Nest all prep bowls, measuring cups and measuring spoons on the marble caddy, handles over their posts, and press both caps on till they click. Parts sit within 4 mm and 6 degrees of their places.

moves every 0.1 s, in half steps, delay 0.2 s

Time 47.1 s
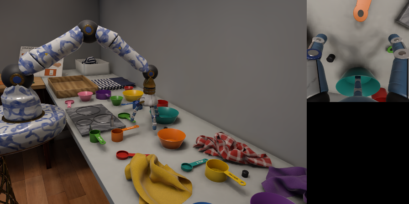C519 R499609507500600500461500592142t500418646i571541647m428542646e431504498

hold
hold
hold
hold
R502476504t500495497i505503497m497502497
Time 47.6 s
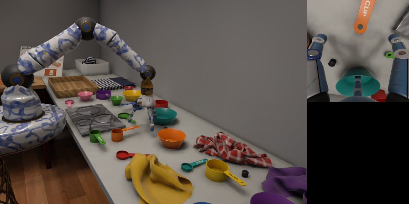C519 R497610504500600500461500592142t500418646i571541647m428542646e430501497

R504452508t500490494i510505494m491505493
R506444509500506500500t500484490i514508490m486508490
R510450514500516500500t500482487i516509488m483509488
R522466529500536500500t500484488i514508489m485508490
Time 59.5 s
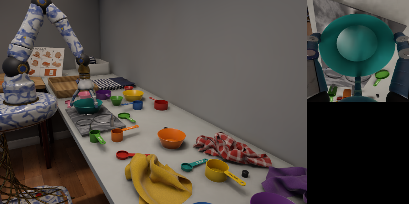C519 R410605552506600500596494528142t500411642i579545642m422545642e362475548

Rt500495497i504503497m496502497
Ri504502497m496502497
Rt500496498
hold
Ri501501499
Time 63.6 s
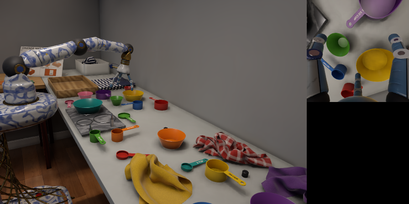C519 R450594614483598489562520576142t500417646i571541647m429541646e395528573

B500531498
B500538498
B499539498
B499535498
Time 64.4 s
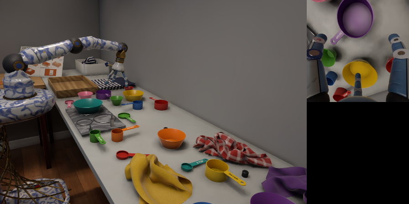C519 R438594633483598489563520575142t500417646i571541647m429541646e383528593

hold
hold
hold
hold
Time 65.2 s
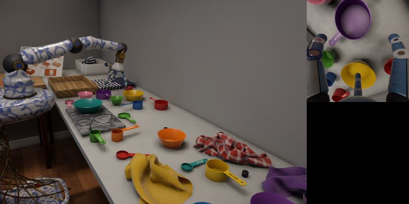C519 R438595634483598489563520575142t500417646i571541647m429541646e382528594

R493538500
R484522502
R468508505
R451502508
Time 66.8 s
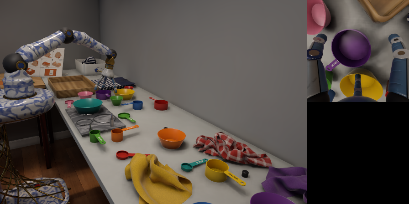C519 R419605636482598489563520575142t500417646i572541646m428542646e369514599

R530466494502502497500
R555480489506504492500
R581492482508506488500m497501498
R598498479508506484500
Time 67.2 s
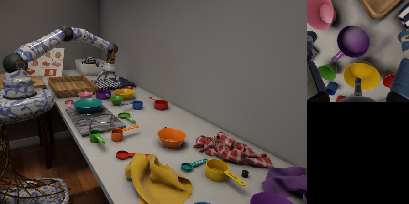C519 R423595635484598490564518574142t500402636i584549637m416549637e370511597

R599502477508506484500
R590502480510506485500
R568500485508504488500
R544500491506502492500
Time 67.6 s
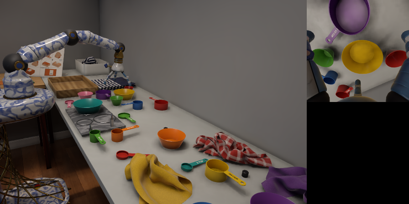C519 R443594631493600496569508572142t500400635i587550634m413550634e379518592

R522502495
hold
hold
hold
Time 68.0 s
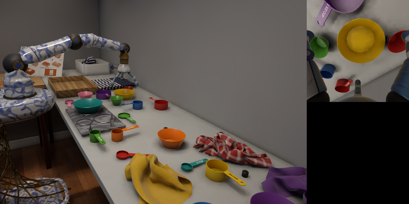C519 R454595629499600500571501571142t500400635i587550634m413550634e384522589

R498512506t500506504i495498504m505498504
R499530512499502497500
R501544513t500505504i496498504m504498504
R501548510t500503503i496498504m504497504
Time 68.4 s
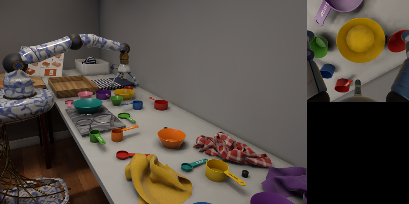C519 R454596629499600500571500571142t500401635i586550635m414550635e384523590

R501542506t500503502i496497503m504497503
R501530503t500504503i495497504m506497504
R500516500t500505503i495496504m505497504
Rm504498503
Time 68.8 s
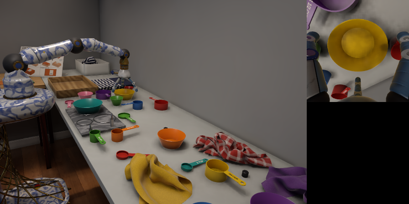C519 R454605632500600500571500570142t500407640i581547640m419547640e385528591

Rt500504502i495497503m504497503
Rt500503502i495497503m505497503
Rt500503502i495497503m505497503
Rt500503502i496498502m505497502
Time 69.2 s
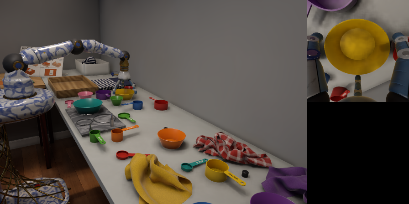C519 R454608632500600500571500570142t500412643i576544644m424544644e385529591

Rt500503502i496498501m504498501
Rt500504502m499500500
Rt500505502i499500501
Rt500503501i495497503m507496503
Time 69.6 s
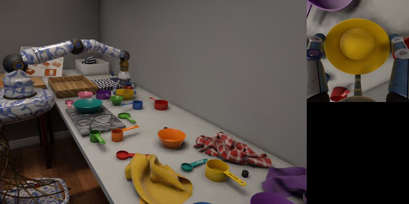C519 R454608632500600500571500570142t500415645i571541646m429541646e385529591

Rt500505501i490493504m513493504
Rt500507502i485490505m516491505
Rt500508503m513493504
Rt500509503i486493504m512494504
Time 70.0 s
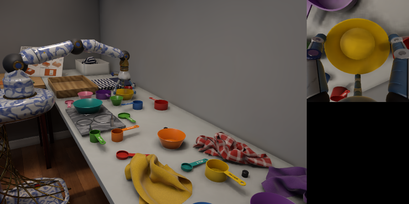C519 R454607632500600500571500570142t500417646i571540647m430540646e385529591

hold
R498498499
R497480498i487493504
R496454495
R491422489e481452500
R485398483
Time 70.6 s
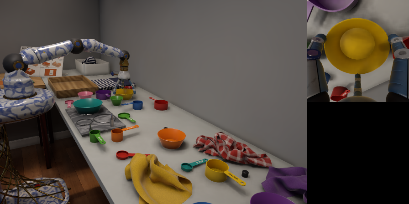C519 R454606632500600500571500570142t500417646i570540647m430540646e385528591

R477388473
R473390458499502502500
R465400441499506502500
R458412426499506502500
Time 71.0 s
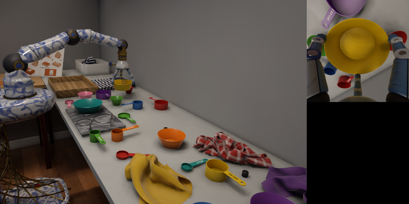C519 R451586628501600501571499570142t500417646i570540647m430540646e379513589

R451428415497508501500
R449446404497508501500
R448464398499508502500
R446478393499510502500
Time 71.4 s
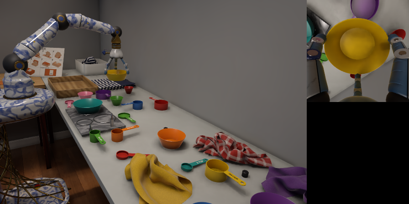C519 R442567612501600501574499567142t500417646i570540647m430540646e367492581

R446490390496510502500t501509503i488492504e444448446
R444498389496510502500
R446504390499510502500
R446512390499510502500
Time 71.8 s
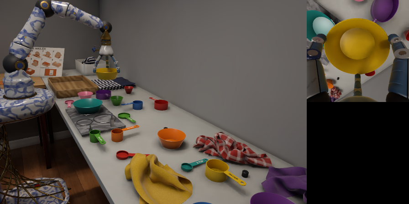C519 R430562589501600501579499562142t500417646i570540647m430540646e354477568

R446526393498510503500t501509503
R451540400496510502500t501509503
R460560419497508501500t501509503
R471574442499506502500t501509503
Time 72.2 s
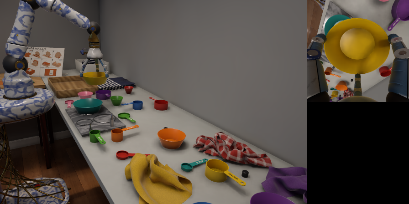C519 R418566565500600501583499556142t500417646i570539647m430540646e345469553

R485564468t501509503
R495546489t502509503
R497522498t502509503m511495504
R498506499t502509503
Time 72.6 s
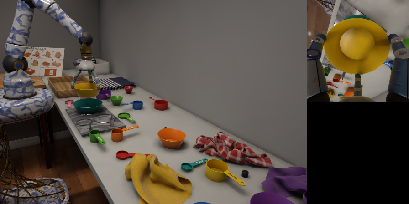C519 R411580552500600500585500552142t500417646i570539647m430540646e346469551

Rt502509503
Rt502509503
R502500501t502508503i489493504m509495503
R502514501t502506502i491494503m507496502
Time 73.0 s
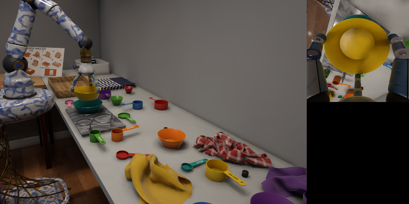C519 R411583552500600500585500552142t500417646i570539647m430540647e347470553

R500530500501500498500t501505502i492495503m506497502
R499540502t501505502i493495503m505498502
R499544502t501504501i494496502
R500546500t501504501m504498501
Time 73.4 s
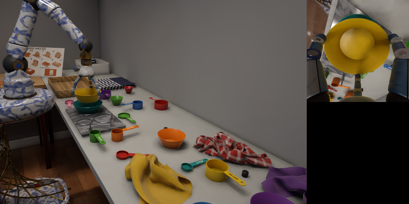C519 R411588552500600500585500552142t500416646i570539647m429540646e350471554

R501546498t501503501i495496502m504498501e531518523
R499538497t501503501
R498528499t501503501
R500514500t501504501i495497502
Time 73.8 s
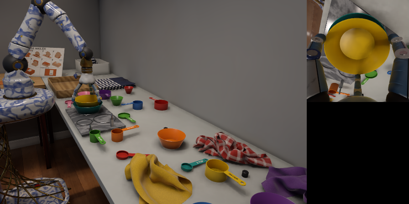C519 R411598552500600500585500552142t500416645i571539646m429540646e356475559

Rt501504501m503499501
Rt501503501
Rt501503502
Rt501503502
R497500501t501504502
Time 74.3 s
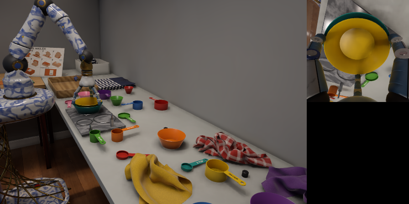C519 R411601552501600500585500552142t500416645i571540646m429540646e359476560

R496500499
hold
R498498499
hold
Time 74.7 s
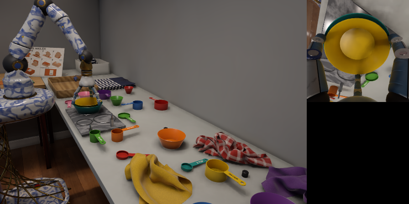C519 R411601552501600500585499552142t500416646i571540646m429540646e359476560

hold
Rt500497499i503502499m497502499
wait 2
Ri502502499m497502499
Rt500501500i502502499
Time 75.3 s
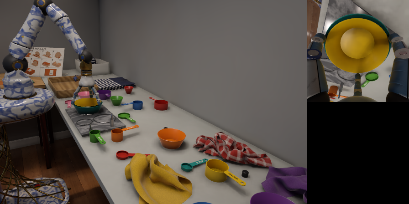C519 R410601552501600500585499552142t500415645i572540646m428541645e359476560

hold
hold
Rt500501501
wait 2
R500482500t500507501i492496502m508496503
R504466501500504500500t500513501i487493502m513493503
R523470505500518500500m512493502
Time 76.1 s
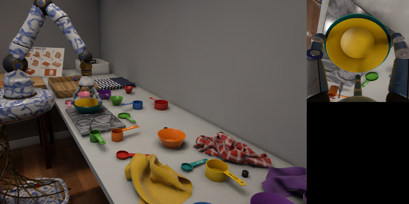C519 R410601552501600500585499552142t500415646i575543645m424544644e359476560

R547484512500534500500t500506500i491495500m509495500
R573494517500550500500t500504500i491495500m509495500
R589498521500564500500t500506500i491495500m510494500
R597500521500572500500t500506500i496498500m504498500
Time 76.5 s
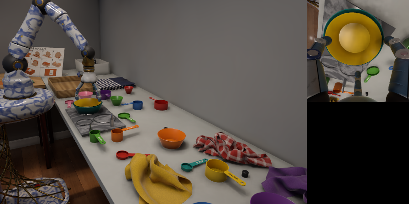C519 R416595553501600500592499540128t500428647i562536647m437536647e358476561

R598502522500574500500t500507500i496498500m504498500
R598502522501572498500t500502500i499499500m501499500
R592504520501568498500t500498500i495497500m505497500e554566534
R571512516501552498500t500498500i499499500m501499500
